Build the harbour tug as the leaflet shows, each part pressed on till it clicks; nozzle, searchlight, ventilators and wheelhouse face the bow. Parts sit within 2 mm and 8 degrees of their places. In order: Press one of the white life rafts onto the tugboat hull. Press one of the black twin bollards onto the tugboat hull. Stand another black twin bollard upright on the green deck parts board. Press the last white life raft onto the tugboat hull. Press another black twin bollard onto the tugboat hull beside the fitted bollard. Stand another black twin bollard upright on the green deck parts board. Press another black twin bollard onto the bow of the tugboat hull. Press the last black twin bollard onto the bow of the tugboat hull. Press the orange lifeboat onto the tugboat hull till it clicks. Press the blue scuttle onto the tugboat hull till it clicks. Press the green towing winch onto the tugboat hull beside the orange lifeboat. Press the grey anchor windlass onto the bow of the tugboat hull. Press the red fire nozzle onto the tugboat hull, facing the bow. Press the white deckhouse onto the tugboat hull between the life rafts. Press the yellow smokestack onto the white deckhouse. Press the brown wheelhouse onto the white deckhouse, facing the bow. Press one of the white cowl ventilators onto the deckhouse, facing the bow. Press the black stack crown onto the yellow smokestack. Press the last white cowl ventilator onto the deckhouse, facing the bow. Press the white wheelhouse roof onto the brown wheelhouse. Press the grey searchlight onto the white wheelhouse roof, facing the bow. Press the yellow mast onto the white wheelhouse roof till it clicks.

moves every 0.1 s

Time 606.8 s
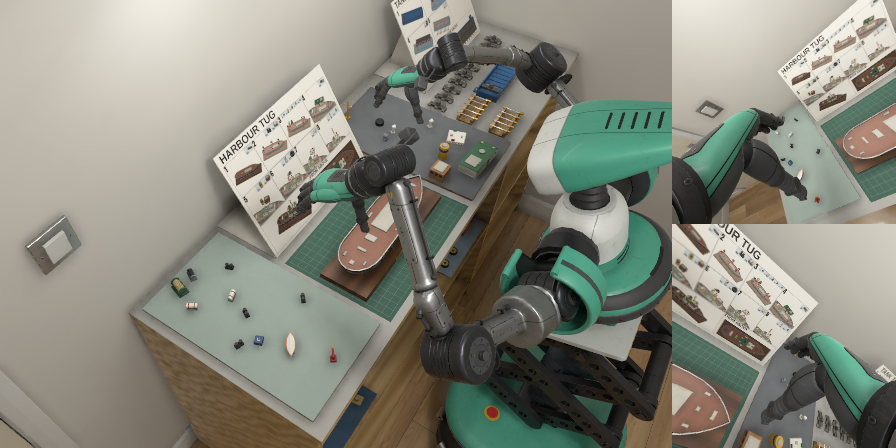C550 R540725529500600500416500555096t515488623i521606624m504606625r487607622l472604602e629711554 L504699424500600500584500446096t515512623i521394624m504394625r487393622l472396602e553712361

hold
hold
R500500498499499500500
R499502496498498501500
R497503493496496502500
R496504490495494503500e504504504
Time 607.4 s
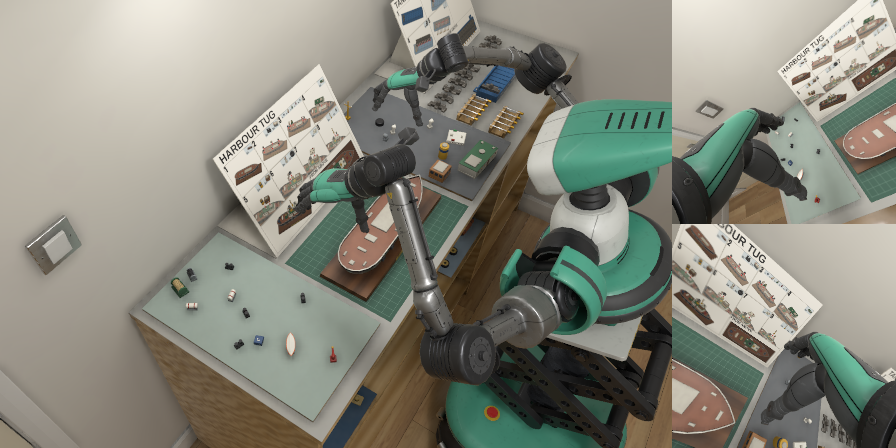C550 R540726527499600496414501551096t515488623i521606624m504606625r487607622l472604602e629712554 L504699424500600500584500446096t515512623i521394624m504394625r487393622l472396602e553712361

R495505487493493504500e505505505 L501499500
R495506484491492505500e505505506
R495506481490490505500e504509506
R496504478488489507500e506508507
R497504475486489508500e508509508
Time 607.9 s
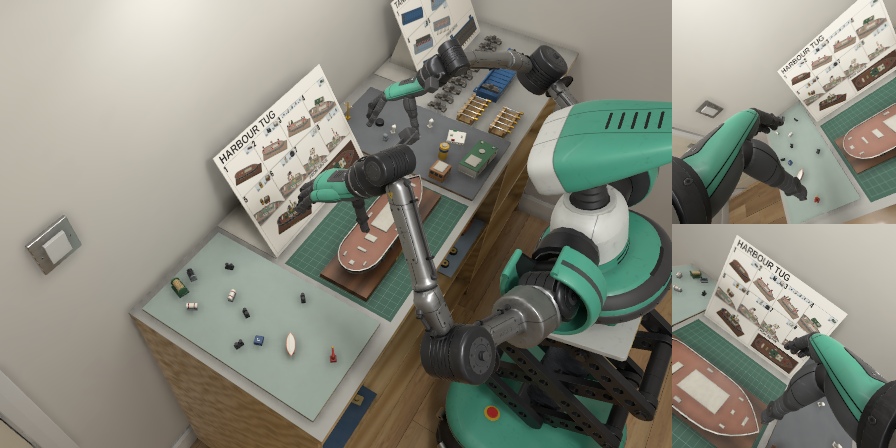C550 R537729516491597479407500536096t515488623i521606624m504606625r487607622l472604602e632715557 L504699424500600500584500446096t515512623i521394624m504394625r487393622l472396602e553712361

R498502472483488508500e509512509
R500498469481487509500e509513509
R502496468480488510500e510513509
R503491468478489511500e513514510
R506486468475489512500e514515510
